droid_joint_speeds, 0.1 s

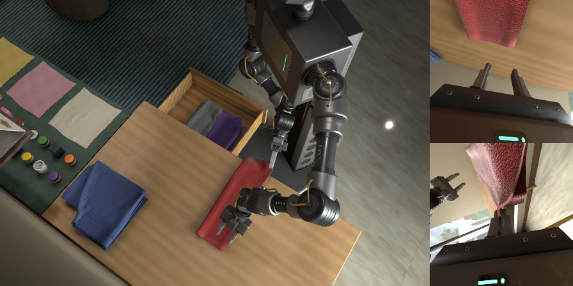R joints 9 -7 -116 71 56 -23 -68, 206 228 824, 60 72 -36, -23 -27 -93, 3. L joints 74 61 -120 106 -22 -51 -33, 522 461 911, 58 24 -78, -50 86 -11, 44. Torso joints 877. Base. Camera 667 834 2482, -15 -43 -89, -93 37 -3

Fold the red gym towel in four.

[-0.09, 0.02, 0.14, -0.02, -0.08, 0.11, -0.08, 0.98, 0.00, 0.00, 0.00, -0.01, 0.01, 0.00, 0.00, 0.60, 0.002, 0.000, 0.000, 0.00]
